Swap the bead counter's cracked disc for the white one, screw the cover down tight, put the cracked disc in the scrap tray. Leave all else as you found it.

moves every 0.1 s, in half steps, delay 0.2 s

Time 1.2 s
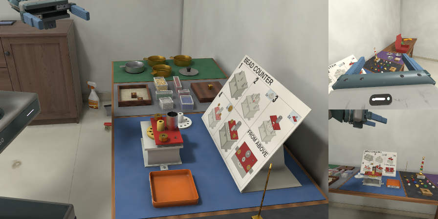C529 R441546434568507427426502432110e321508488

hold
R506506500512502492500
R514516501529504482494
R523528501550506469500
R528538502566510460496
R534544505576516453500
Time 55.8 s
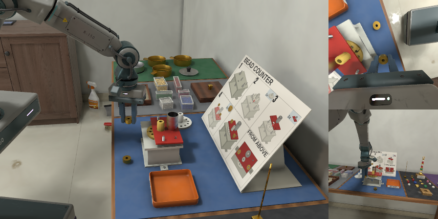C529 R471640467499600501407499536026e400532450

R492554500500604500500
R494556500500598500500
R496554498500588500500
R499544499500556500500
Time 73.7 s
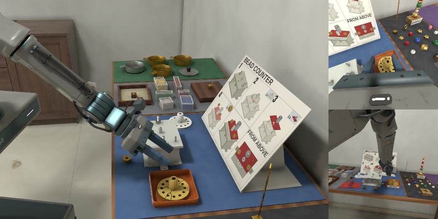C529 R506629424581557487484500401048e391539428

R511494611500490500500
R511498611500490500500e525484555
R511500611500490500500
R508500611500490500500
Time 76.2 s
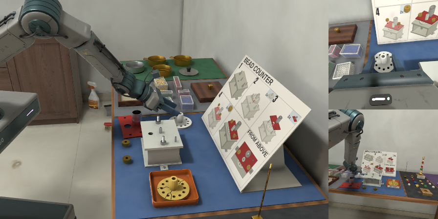C529 R516648505582556512515500401048e419551461

R521530503
R513520502
R508512500
R504506499
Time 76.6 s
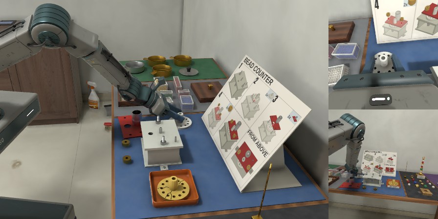C529 R520654506582556512515501401048e423558462

hold
R500500500
R500500500500500500464
hold
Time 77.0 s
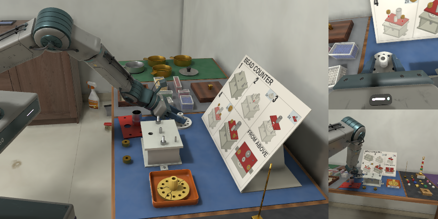C529 R521655506582556512515501401048e424559462

hold
hold
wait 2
R500484500
R499466499500502500500
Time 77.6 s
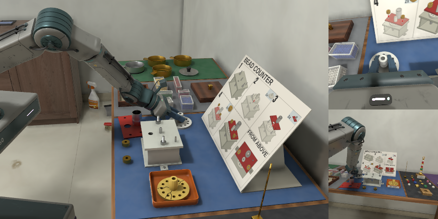C529 R521655506582556513515501401023e424559462

R499438496500506500500
R496418490500508500500e463430528
R490402477500510500500
R484398461499512501500
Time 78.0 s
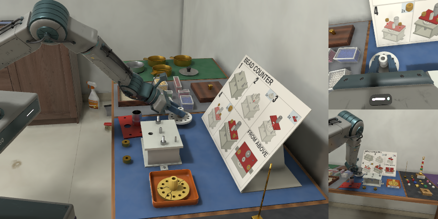C529 R520642504582556509511501401023e419550464

R476412438500514503500
R469430420501516501500
R461458403500514500500
R459478397500512500500
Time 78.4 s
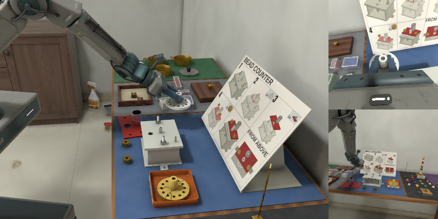C529 R515626491582557501501501400023e407535466

R458494393500512500500
R457504396500512500500
R460514402499510499500
R465522413499510499500
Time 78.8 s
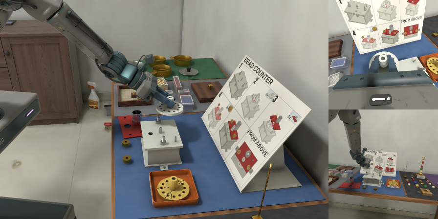C529 R507624473582556495494501400023e399529455

R476528441500508500500
R487528471
R496520493500502500500
hold
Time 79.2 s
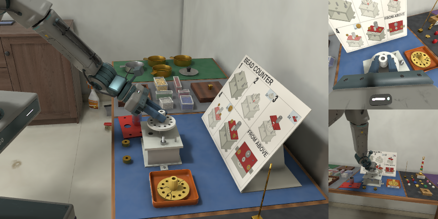C529 R502629460582556491489501401023e397531447

R500500500
hold
hold
R500508500
R500518500
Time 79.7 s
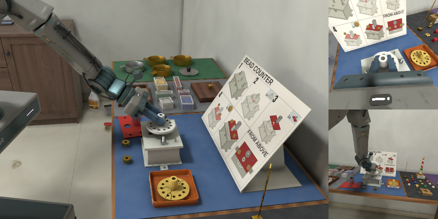C529 R502630460582556490488500401023e397532446

R500526500
R500526500
R500522500e514514498
R500516500
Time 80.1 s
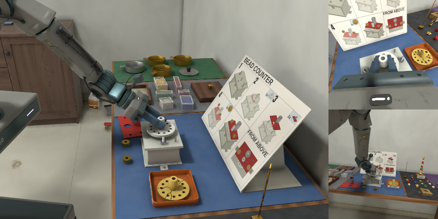C529 R502635460582556490488500401023e400535445

hold
hold
R500502500500500500525
hold
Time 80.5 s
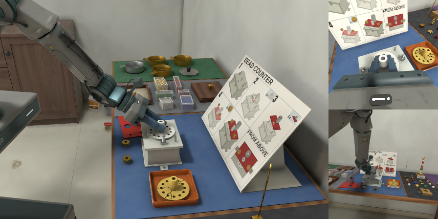C529 R502637460582556490488501401023e401536445

hold
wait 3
R493488501
R483474502
R470458505
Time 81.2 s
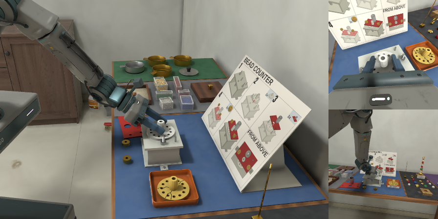C529 R502636460582556490488501401048e400535445

R462452515500498500503
R451464544500492503500
R444486575498486504504
R443508595500484506500
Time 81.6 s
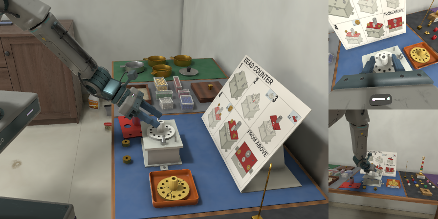C529 R496628462583556491489501401051e393527448

R444522596501482504503
R446536592501482504500
R446546589500482503503
R452550584500482503500
